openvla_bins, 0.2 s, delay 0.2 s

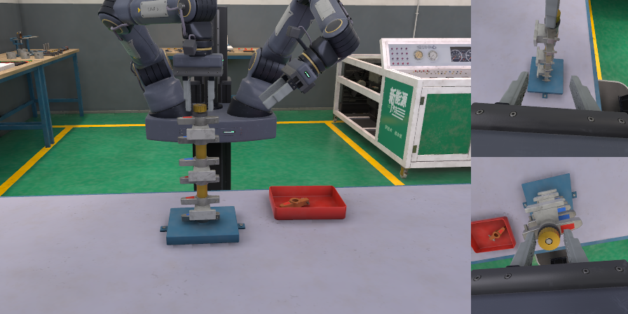R -86 -122 999, 0 94 33, -100 -1 3, 42. L 76 -138 1009, -77 62 16, -8 -33 94, 62. Base. Camera 548, 0 -94 -33

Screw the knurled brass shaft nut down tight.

128 128 128 128 127 127 0 128 128 128 128 128 128 145 128 128 128
